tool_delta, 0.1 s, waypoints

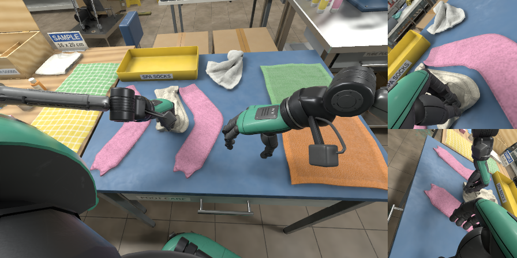R 99 370 216, 0 100 0, -91 0 41, 63, tips 15 7 124, 21 86 125, 4 86 125, -12 86 122, -28 90 109. L -116 451 362, 1 100 1, -40 1 -92, 0, tips 14 -41 126, 21 -52 126, 5 -51 125, -13 -47 122, -27 -49 109. Base. Head 29 45. Camera 1271, -6 79 61, 100 8 0

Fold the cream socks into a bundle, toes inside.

R500501500500499501499t500500500i500500500m500501500r500499501l500500500 L497501498498500501500t506457476i499522489m500511494r501499500l500500500 B500501500 E497499
